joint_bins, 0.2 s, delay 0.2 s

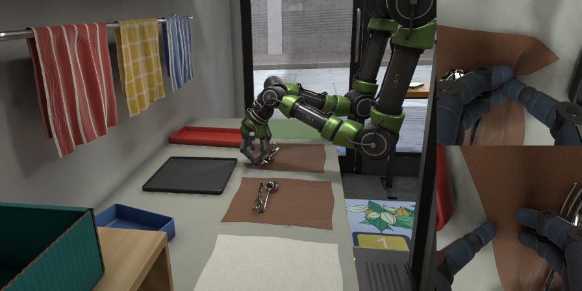R joints -23 7 105 -14 -76 -158, 533 -48 17, -1 0 -100, -100 0 1, 19, tips 0 -21 146, 12 16 147, -12 15 147. L joints -21 5 108 -14 -75 -161, 526 95 17, 0 0 -100, 100 0 0, 0, tips 0 2 142, 12 -5 145, -12 -5 145. Torso joints 549. Base. Camera 329 1328 515, 24 -91 -33, -97 -23 -6

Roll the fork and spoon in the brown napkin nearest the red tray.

127 126 130 126 130 129 7 128 130 128 128 125 128 128 126 128 128 128 128 128 128 128 0 128 128 128 128 128 128 128 128 128 128 128 128 128
